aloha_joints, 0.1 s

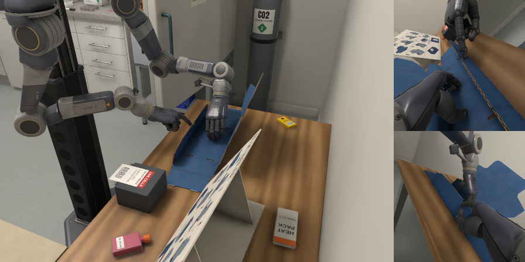R joints -12 -18 -25 110 -9 -43 2, 341 32 846, 19 14 -97, 81 54 24, 0, tips 33 78 95, 29 119 117, 5 40 64, -10 38 59, -22 38 55. L joints 39 28 -51 74 59 -81 -86, 474 132 817, 12 -2 -99, 0 100 -2, 53, tips 11 -14 124, 21 -84 125, 4 -80 125, -12 -81 122, -27 -83 109. Torso joints 642. Base. Camera 792 -843 1507, -31 77 -56, 93 37 -1
[0.687, 0.491, -0.895, 1.287, 1.025, -1.407, -1.493, 0.56, 0.011, -0.014, 0.124, 0.021, -0.084, 0.125, 0.004, -0.080, 0.125, -0.012, -0.081, 0.122, -0.027, -0.083, 0.109, -0.206, -0.312, -0.438, 1.914, -0.155, -0.747, 0.041, 0.00, 0.033, 0.078, 0.095, 0.029, 0.119, 0.117, 0.005, 0.040, 0.064, -0.010, 0.038, 0.059, -0.022, 0.038, 0.055, 0.642, 0.000, 0.000, 0.000]

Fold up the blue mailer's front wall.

[0.681, 0.485, -0.905, 1.259, 1.006, -1.394, -1.500, 0.53, 0.021, -0.015, 0.125, 0.023, -0.079, 0.126, 0.004, -0.081, 0.125, -0.012, -0.081, 0.122, -0.027, -0.083, 0.109, -0.209, -0.252, -0.345, 1.863, -0.011, -0.745, -0.086, 0.00, 0.033, 0.078, 0.095, 0.025, 0.121, 0.117, 0.005, 0.040, 0.064, -0.010, 0.037, 0.059, -0.022, 0.037, 0.054, 0.641, 0.000, 0.000, 0.000]
